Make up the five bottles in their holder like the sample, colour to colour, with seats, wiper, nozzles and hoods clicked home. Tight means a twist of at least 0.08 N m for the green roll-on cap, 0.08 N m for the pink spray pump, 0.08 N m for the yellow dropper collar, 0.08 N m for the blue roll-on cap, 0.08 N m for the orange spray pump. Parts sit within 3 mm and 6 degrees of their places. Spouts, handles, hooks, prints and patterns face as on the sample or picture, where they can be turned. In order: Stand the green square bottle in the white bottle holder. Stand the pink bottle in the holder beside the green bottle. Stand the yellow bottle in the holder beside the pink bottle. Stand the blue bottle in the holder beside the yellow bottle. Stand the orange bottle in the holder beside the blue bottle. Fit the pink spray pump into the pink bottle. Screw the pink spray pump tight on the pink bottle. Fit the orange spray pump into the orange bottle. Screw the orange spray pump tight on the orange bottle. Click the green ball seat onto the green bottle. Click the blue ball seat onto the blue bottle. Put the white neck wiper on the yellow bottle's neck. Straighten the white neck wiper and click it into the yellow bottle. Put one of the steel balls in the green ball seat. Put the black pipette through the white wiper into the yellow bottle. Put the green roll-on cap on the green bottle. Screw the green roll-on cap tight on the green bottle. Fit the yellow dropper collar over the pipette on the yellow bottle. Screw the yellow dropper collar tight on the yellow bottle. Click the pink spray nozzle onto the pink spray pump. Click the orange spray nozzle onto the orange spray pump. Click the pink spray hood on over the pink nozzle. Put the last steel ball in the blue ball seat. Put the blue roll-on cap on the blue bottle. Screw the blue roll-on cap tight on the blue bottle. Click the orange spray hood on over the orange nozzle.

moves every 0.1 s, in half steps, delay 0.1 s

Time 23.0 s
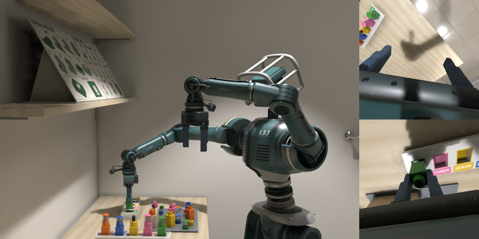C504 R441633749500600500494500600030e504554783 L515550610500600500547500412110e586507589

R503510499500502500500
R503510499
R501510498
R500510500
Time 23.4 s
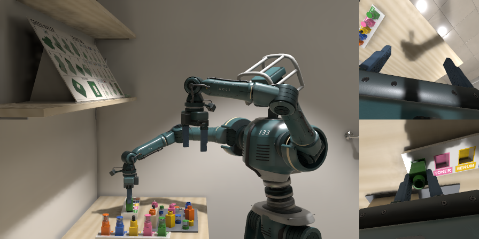C504 R441635749500600500495500600030e503555783 L515550610500600500547500412110e586507589

R500512500
R500512500
R500510500
R500510500
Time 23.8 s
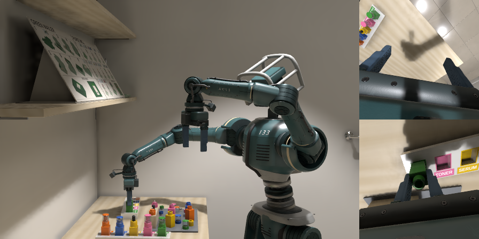C504 R441638749500600500495500600030e503556782 L515550610500600500547500412110e586507589

R500510500
R500512500
R500512500
R500510500
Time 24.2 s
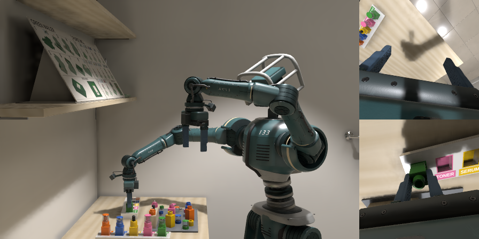C504 R441640749500600500495500600030e503556781 L515550610500600500547500412110e586507589

R500510500
R500508500
R500504500
hold
hold
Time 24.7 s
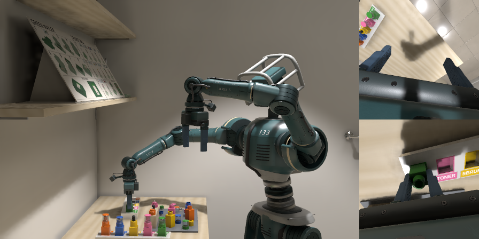C504 R441642749500600500495500600030e502557781 L515550610500600500547500412110e586507589

R500504500500500500511
Re497494497
hold
hold
R502482501
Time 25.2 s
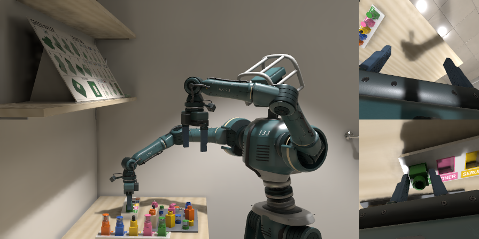C504 R441643749500600500495500600041e502557780 L515550610500600500547500412110e586507590

R500452500
R514434497500500500505
R540432490500504500500
R567448480500508500500
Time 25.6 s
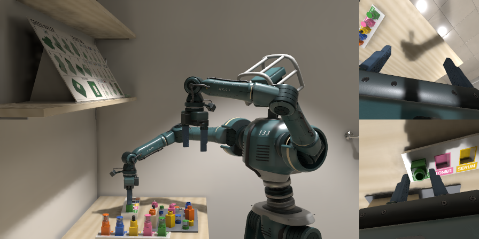C504 R442634749500600500494500600042e504554784 L515550610500600500547500412110e586507590

R589476474500514500500
R599496471500516500500
R602500472500518500500
R603500470498518499500
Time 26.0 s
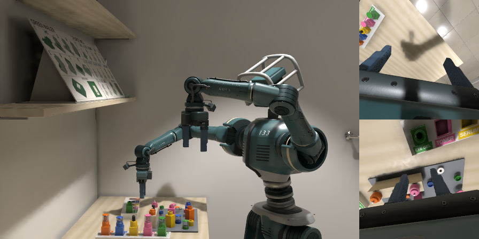C504 R460627744499600500504500600046e513552794 L515550610500600500547500412110e586507590

R603500470499518497500
R598502473501514498500
R586504477501512498500
R567512482498508499500
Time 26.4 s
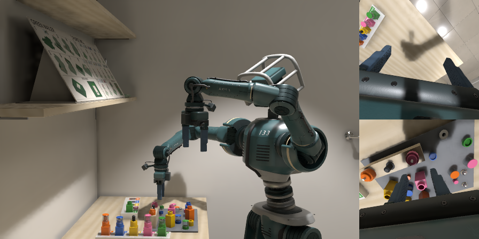C504 R482627738499600500516500599046e520554801 L515550610500600500547500412110e586507590

R540522490
R520522493
R508512497501500498500
hold
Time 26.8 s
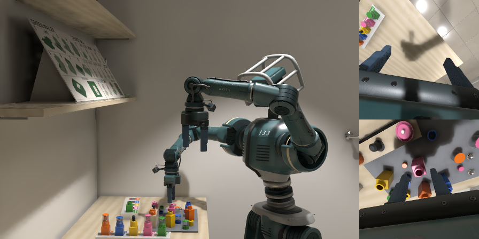C504 R493631735499600500520500598046e521555802 L515550610500600500547500412110e586507590

hold
hold
R498520499500496500500
R500538500500492500500
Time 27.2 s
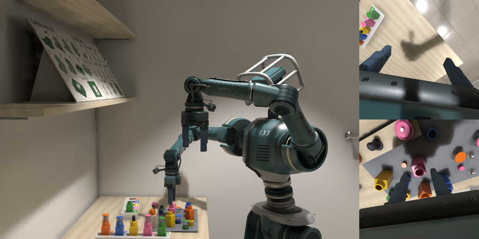C504 R493631735500600500520500598046e521555802 L515550610500600500547500412110e586507590

R502542501500490500500
R502538501500492500500e486500491
R500530500e488498491
R500520500e491498495
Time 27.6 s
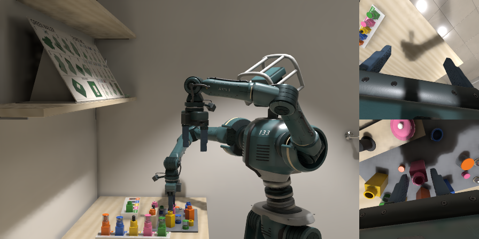C504 R493640735500600500514500599046e518555800 L515550610500600500547500412110e586507590

R500510500
hold
hold
R500500500500500500480
hold
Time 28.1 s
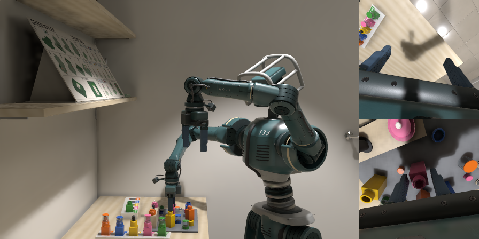C504 R493642735500600500514500599046e517555799 L515550610500600500547500412110e586507590

hold
hold
hold
hold
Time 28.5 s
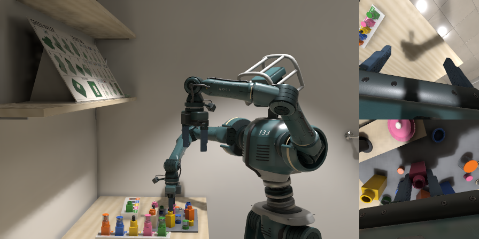C504 R493642735500600500514500599030e517555799 L515550610500600500547500412110e586507590

R500484500500500500495
R497456501
R492428503500498500500
R484408509
R465408519500496500500
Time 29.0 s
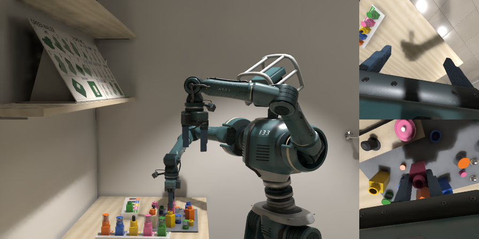C504 R492633736500600500513500599030e520554801 L515550610500600500547500412110e586507590

R444422530501492498500
R425446540501492498500
R410472547500492500500
R404488551500492500500
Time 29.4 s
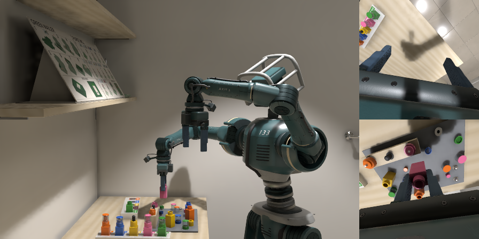C504 R481616742500600500508500600030e523553803 L515550610500600500547500412110e586507590

R405492554502492501500
R405494554502490501500
R402496555501490503500e467484468
R408514551501492503500
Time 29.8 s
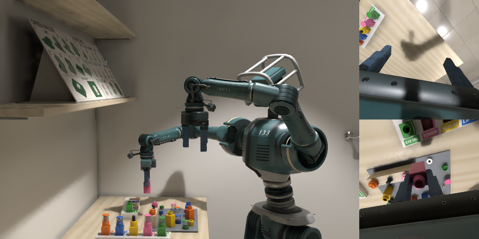C504 R460614753501600500502500600030e518552799 L515550610500600500547500412110e586507590

R418540546501492503500
R440566535502492501500
R463578520
R483576511501498503500
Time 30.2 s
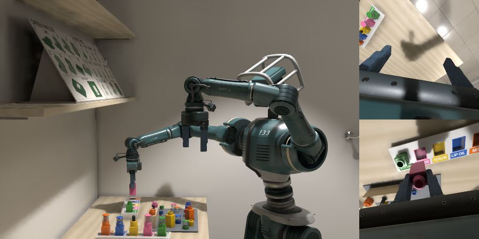C504 R443621762501600500496500600030e510551791 L515550610500600500547500412110e586507590

R494560504
R499536502500498500500
R500516500
R500504500500500500500
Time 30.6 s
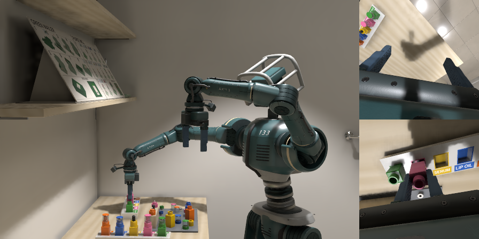C504 R440634764500600500494500600030e507554788 L515550610500600500547500412110e586507590

hold
hold
R502502501
R500506500
R500508500
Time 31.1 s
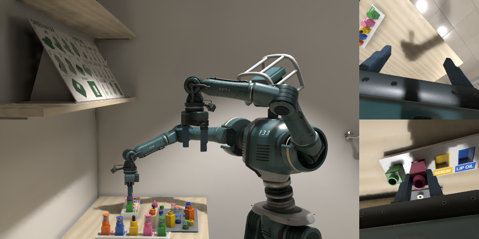C504 R440635764500600500494500600030e507555788 L515550610500600500547500412110e586507590

R500510500
R500510500
R500510500
R500510500
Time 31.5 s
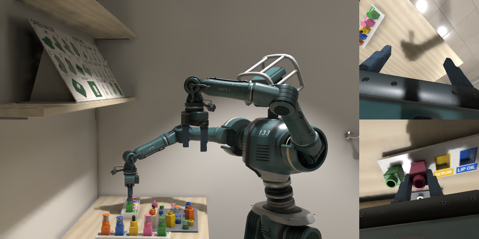C504 R440637764500600500494500600030e507555787 L515550610500600500547500412110e586507590

R500512500
R500512500
R500510500
R500510500
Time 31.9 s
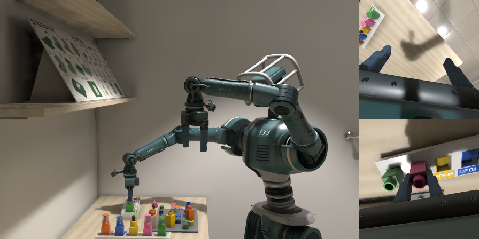C504 R440640764500600500494500600030e506556786 L515550610500600500547500412110e586507590

R500510500
R500510500
R500508500
R500504500
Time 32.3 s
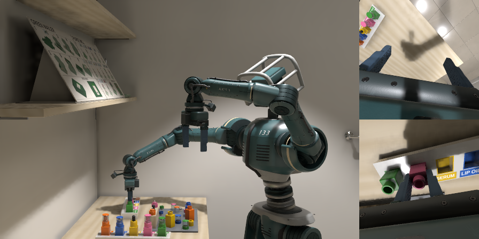C504 R440642764500600500494500600030e506557786 L515550610500600500547500412110e586507590

hold
hold
R500504500500500500511
hold
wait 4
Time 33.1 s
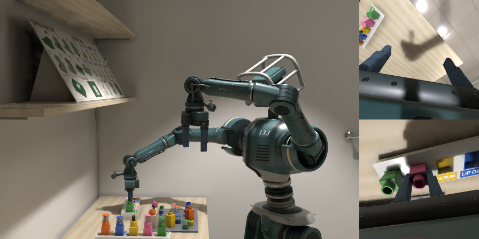C504 R440642764500600500494500600030e506557786 L515550610500600500547500412110e586507590

hold
hold
R500492500
R500466500
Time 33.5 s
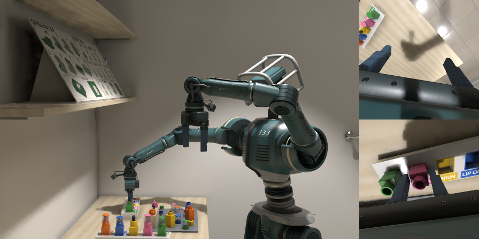C504 R440642764500600500494500600041e506557786 L515550610500600500547500412110e586507590

R504440495500502500505
R522434476500504500500
R541442453500508500500
R556464436500518500500e520482520
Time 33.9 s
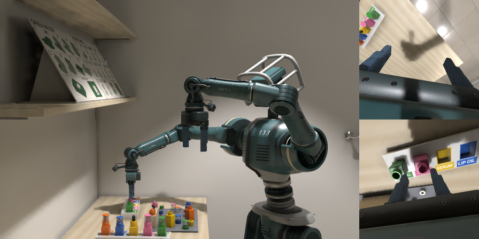C504 R443631760500600500496500600046e508554789 L515550610500600500547500412110e586507590

R566486427500528500500
R570498422500532500500
R570500422498534499500
R570500422498534499500
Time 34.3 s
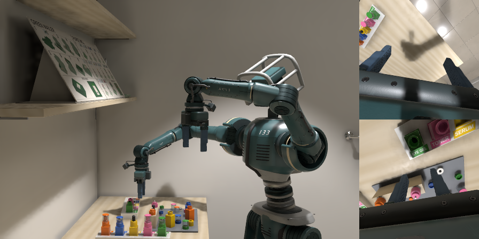C504 R458627744499600500517500599046e512552793 L515550610500600500547500412110e586507589

R569500424500532500500
R570500422500532500500e482492478
R571500420498534499500e481490478
R569500424498534499500e475494469
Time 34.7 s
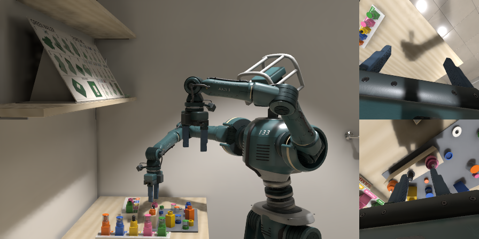C504 R474627727499600500540500592046e510551791 L515550610500600500547500412110e586507589

R568502427498532499500e474494467
R562504432498524499500
R552510443501516498500
R534518461
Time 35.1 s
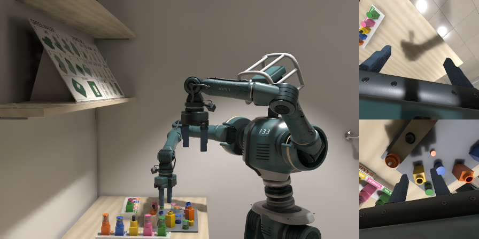C504 R488628712500600500558500582046e504550783 L515550610500600500547500412110e586506589

R519522479
R507514492
hold
R500500500
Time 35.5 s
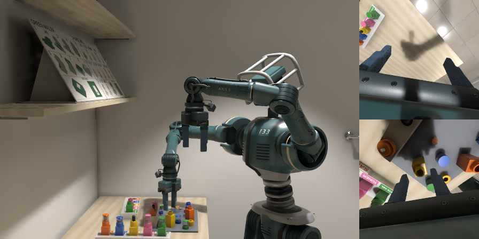C504 R492631708500600501559499580046e501551778 L515550610500600500547500412110e586506589

R500500500
R500506500
R502522501499498502500
R504536501
R504540501500498500500
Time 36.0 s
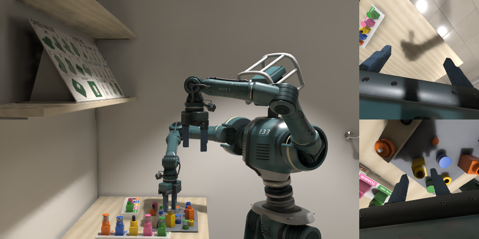C504 R492634708500600500559500581046e501552778 L515550610500600500547500412110e586506589

R500536500
R500528500500498500500
R500520500e496502494
Re498500495
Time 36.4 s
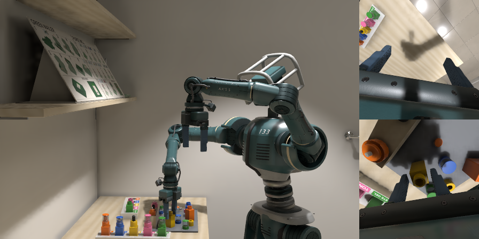C504 R492641708500600500558500582046e500555776 L515550610500600500547500412110e586506589

R500502500
hold
R500500500500500500480
hold
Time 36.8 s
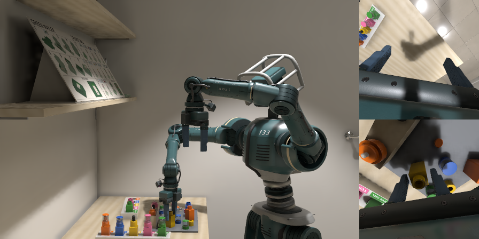C504 R492642708500600500558500582046e499555776 L515550610500600500547500412110e586507590

hold
hold
hold
hold
R500494500500500500495
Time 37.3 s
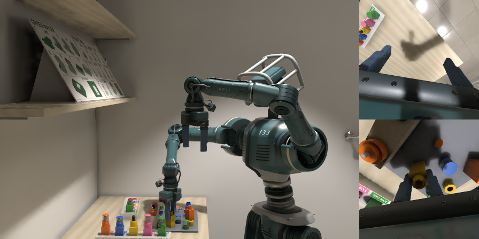C504 R492642708500600500558500582030e499555776 L515550610500600500547500412110e586507590

R499468502
R496440505
R488416515500496500500
R479408528501492498500e526466540
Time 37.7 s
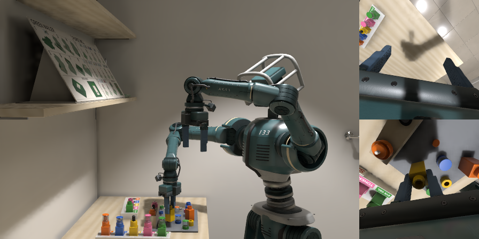C504 R491633709499600500557500582030e501553778 L515550610500600500547500412110e586507589

R462424550501486498500
R449448568500480500500
R439472582500476500500
R436488589501476498500
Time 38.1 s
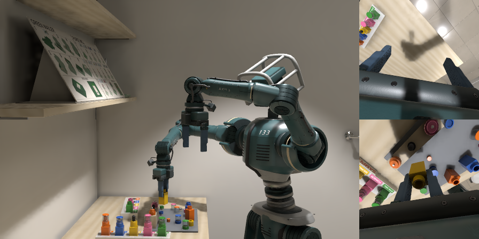C504 R482618721500600499547501588030e508548789 L515550610500600500547500412110e586507589

R434494590502476501500
R435496589502476501500
R435496589502476501500
R434496590500476500500
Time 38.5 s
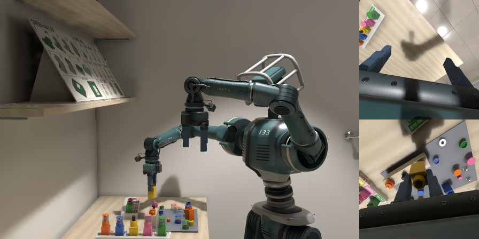C504 R468617741500600500530500595030e515551797 L515550610500600500547500412110e586507589

R435496589500476500500
R435494589502476501500
R435494587502476501500
R435502587502476501500e486492486
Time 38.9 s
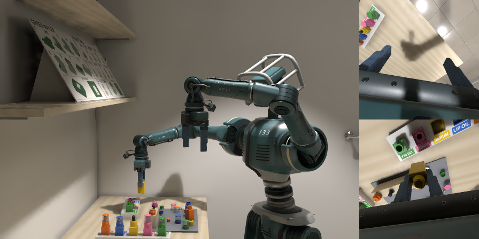C504 R453616760500600500513500599030e517552799 L515550610500600500547500412110e586507589

R440524580502478501500e480496480
R448546570500480500500e474502473
R465564547500484500500
R480570525501490503500
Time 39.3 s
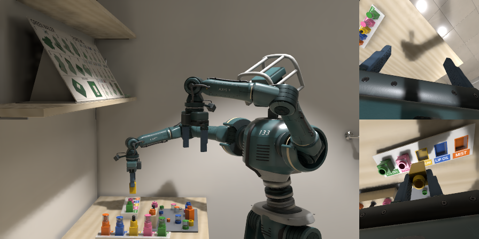C504 R441623776501600499498501600030e513551794 L515550610500600500547500412110e586507589

R492562510
R497546501
R498524499
hold
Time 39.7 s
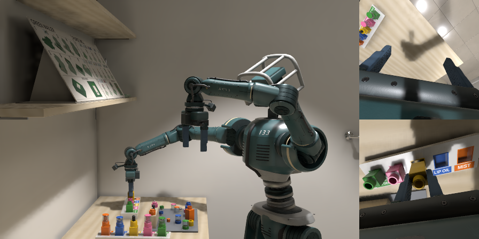C504 R439635778500600500495500600030e510555791 L515550610500600500547500412110e586507590

R501500498
hold
hold
R500504500
R501508498500498500500
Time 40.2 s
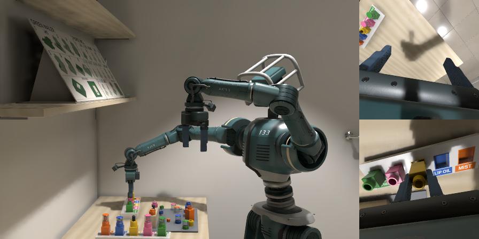C504 R439635778500600500495500600030e509555790 L515550610500600500547500412110e586507590

R501510498
R500508500
R500510500
R500510500
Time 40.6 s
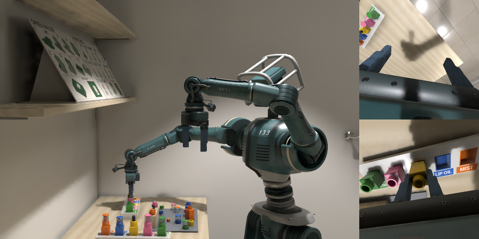C504 R439637778500600500494500600030e509555790 L515550610500600500547500412110e586507590

R500510500
R500512500
R500512500
R500510500
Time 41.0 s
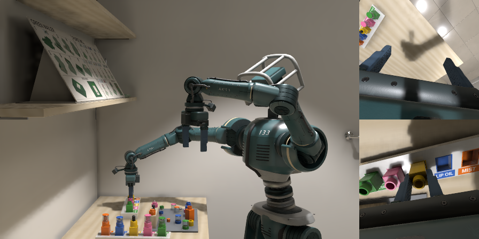C504 R439639778500600500494500600030e508556789 L515550610500600500547500412110e586507590

R500510500
R500510500
R500510500
hold
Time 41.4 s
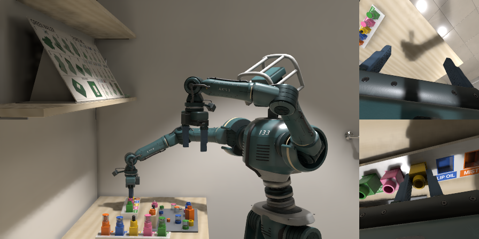C504 R439642778500600500494500600030e508557789 L515550610500600500547500412110e586507590

hold
hold
R500502500500500500511
hold
hold
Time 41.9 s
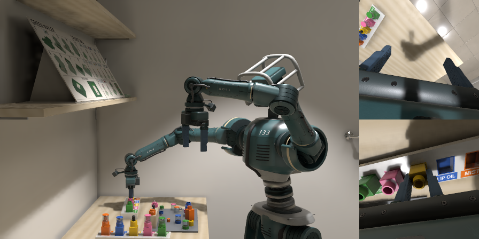C504 R439642778500600500494500600031e508557788 L515550610500600500547500412110e586507590

hold
R500490500
R500464500
R508440497500498500505
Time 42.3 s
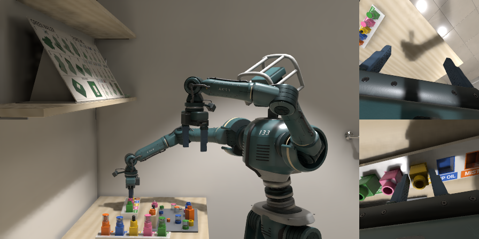C504 R439642778500600500494500600041e508557789 L515550610500600500547500412110e586507589

R538438484500494500500
R564450471500482500500
R579470466499462497500
R584486463499446497500
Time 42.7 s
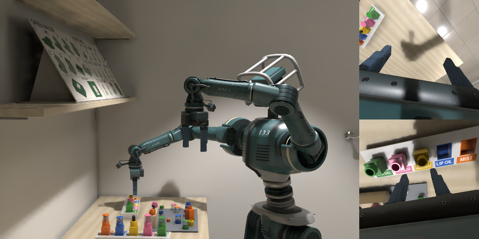C504 R447630775499600500488500599046e516553797 L515550610500600500547500412110e586507589

R584494463499438497500
R584496463499436497500
R584498463499438497500
R582498463498438499500
